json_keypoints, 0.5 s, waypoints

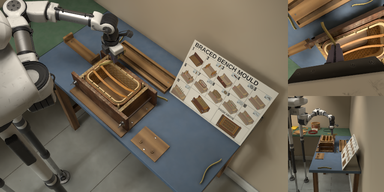R 615 121 182, 1 0 -100, 2 -100 0, 3. Base. Camera 219 -701 1264, 30 45 -84, 82 -57 -1
{"arm": {"points": [613.3, 120.7, 301.9, 614.5, 132.7, 182.0, 615.1, 109.5, 181.9]}, "base": [0.0, 0.0, 0.000]}

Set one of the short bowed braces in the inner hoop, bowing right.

{"arm": {"points": [550.7, 96.1, 276.1, 549.2, 105.7, 156.1, 553.5, 85.9, 156.2]}}
